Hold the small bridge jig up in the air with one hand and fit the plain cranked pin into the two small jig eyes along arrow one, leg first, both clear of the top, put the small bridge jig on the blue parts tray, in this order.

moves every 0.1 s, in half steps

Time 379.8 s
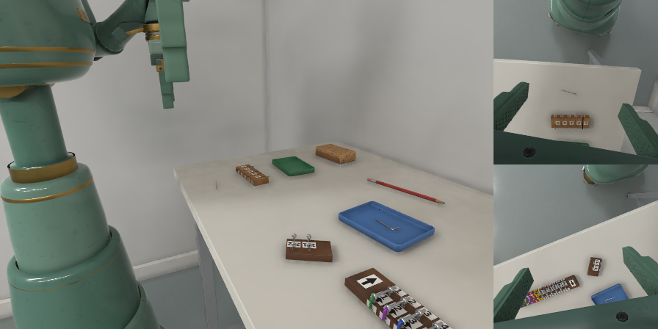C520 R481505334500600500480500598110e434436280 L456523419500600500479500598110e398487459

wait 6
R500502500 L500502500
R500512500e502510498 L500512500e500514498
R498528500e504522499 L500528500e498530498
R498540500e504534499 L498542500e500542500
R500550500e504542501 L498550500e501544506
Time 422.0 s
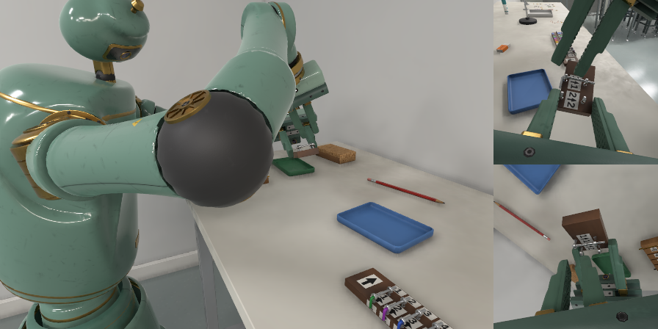C520 R529536394540582540409539510013e493519307 L527548395509534406401517496039e476560494

R466474485493500505500 L517508482506492499500
R448480484489498508500 L531514468512486500500
R430486484484496514500 L542520458516480500500
R419490484481496518500 L552524451520476499500
R415496486479496519500 L558528446522472499500
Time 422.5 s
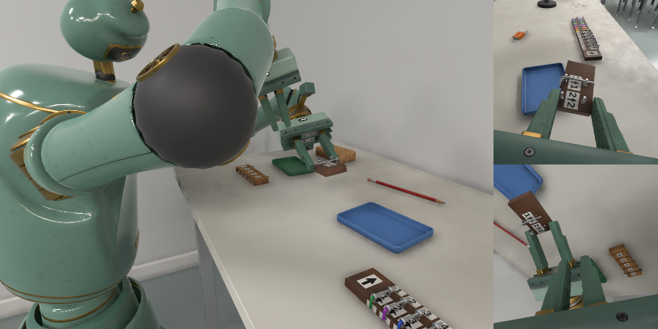C520 R513532390530591531405530503013e490510306 L537553385523546414403518484039e480555486

R421498487481496518500 L561530444522472499500
R433500488484496514500 L556530445520474499500e516454430
R455500491488498510500 L546530450518478499500e516418448
R478500497 L536530463514480498500e513394464
L531526482510484499500e506414473
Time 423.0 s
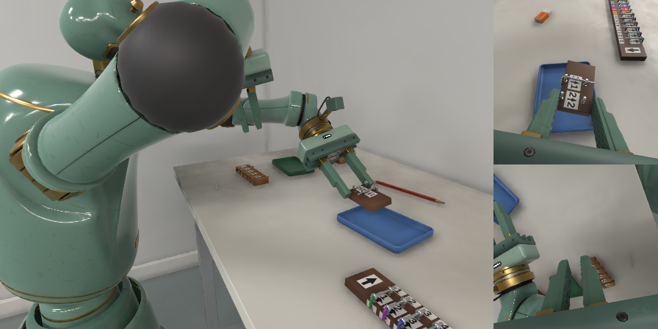C520 R501532388521595522402522499013e488503308 L549561372539558429408523468039e485537471

L519522495506490499500e501462482
L508516499e499490490
Le501498496
hold
hold
hold
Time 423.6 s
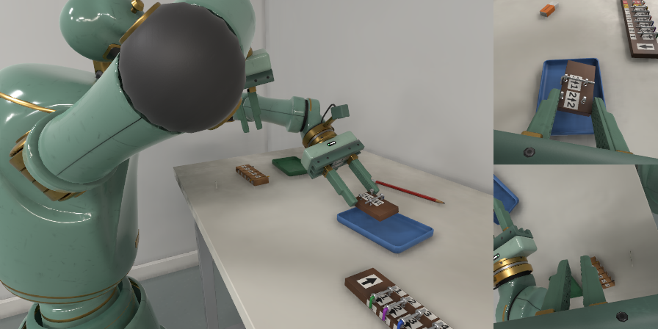C520 R501532388520595522402521499013e488503308 L551564372541559431409524466039e485532468

L500504500497500508500
L500510498493500517500
L502518498491500523500
L502520500490500525500
L500522500491500521500
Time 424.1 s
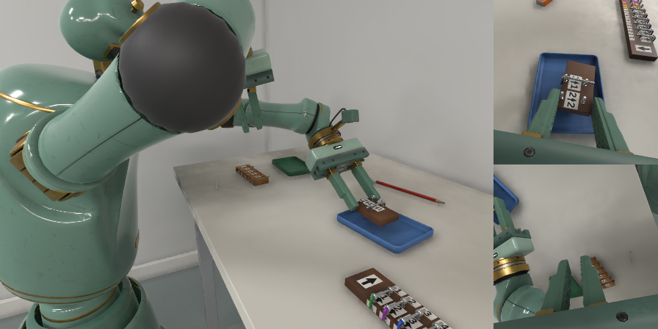C520 R501532388520595522402521499013e488503308 L552568372532561427406508466039e484537465

L500520500494500515500
L500518498497500508500
L500514500
L500510500
L498506502
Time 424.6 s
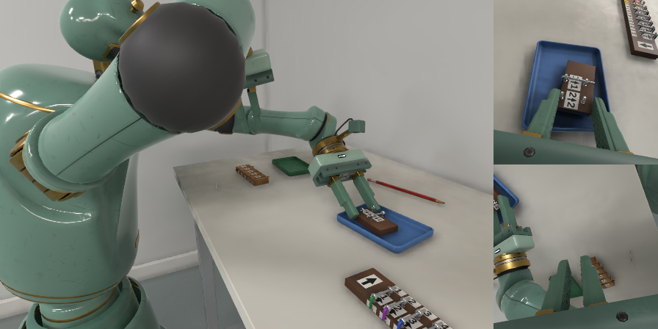C520 R501532388521595522402521499013e488503308 L552572372527561426406500465039e484540462

L498502500
hold
hold
L500500500500500502510
L500500500500500500507
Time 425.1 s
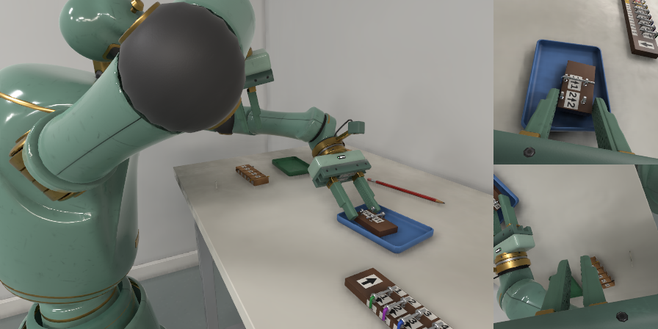C520 R501532388520595522402521499013e488503308 L552573372527561426406500465049e484541462

L498498500500500500500
hold
hold
hold
L500494500
L500486500
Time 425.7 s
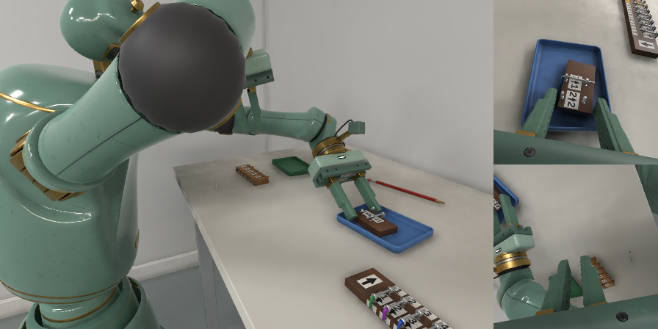C520 R501532388520595522402521499013e488503308 L552573372527561426406500465046e484540462

L498476502
L495468507
L492458517500500500504
L488446525
L485440532500500500504
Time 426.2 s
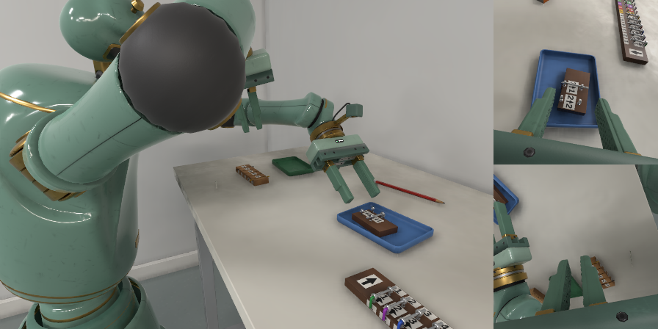C520 R501532388520595522402521499013e488503308 L551564375528561426406500465050e485536467

L482438538e501460551
L484444538e497456548
L487452534e496456540
L489468523e496468526
Le496484512
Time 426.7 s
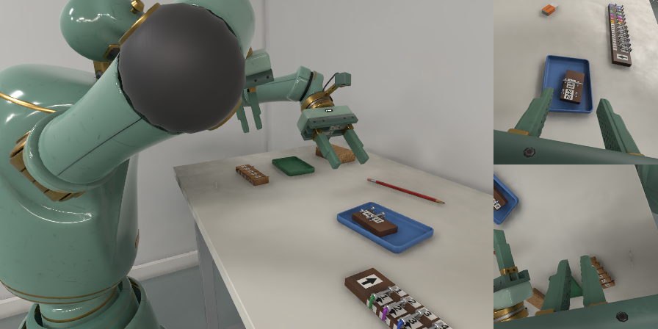C520 R501532388521595522402521499013e488503308 L547551384528561426406500465054e484525478

L498496502500502500503
hold
hold
hold
hold
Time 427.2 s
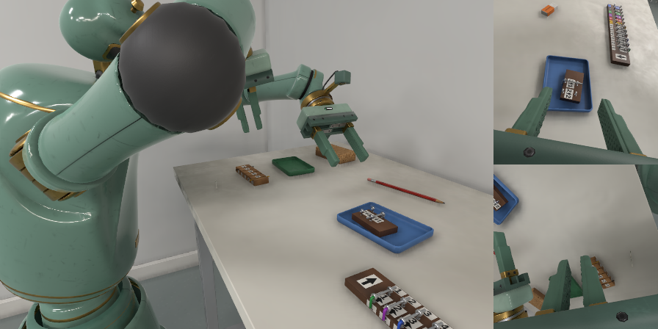C520 R501532388520595522402521499013e488503308 L547550384527561426406500466057e484525478

R498498500
hold
hold
hold
hold
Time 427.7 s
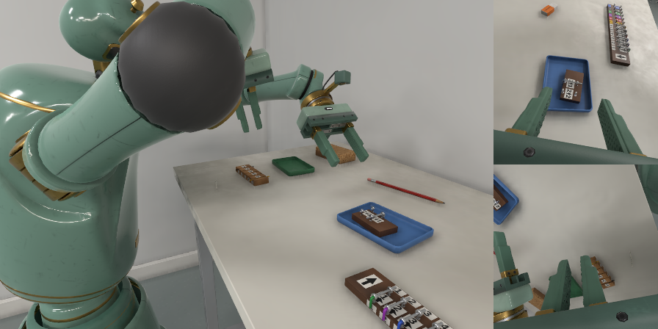C520 R501532388521595522402521499013e488503308 L547550384527561426406500466057e484525478

done
